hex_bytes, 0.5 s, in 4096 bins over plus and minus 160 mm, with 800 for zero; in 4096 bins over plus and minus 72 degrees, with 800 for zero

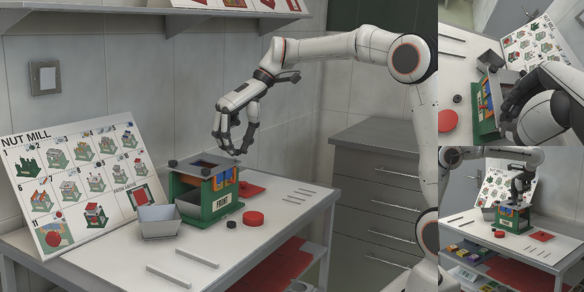R 56 337 1190, -1 100 0, -94 -1 -33, 16, tips 21 46 177, 33 83 178, 9 83 178, -15 61 79, -31 60 72. Base. Camera 530, 0 27 96, 100 -2 0

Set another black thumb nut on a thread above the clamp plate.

7D6834867811811847FE2800800800800800800800800800800800800800800800800800800
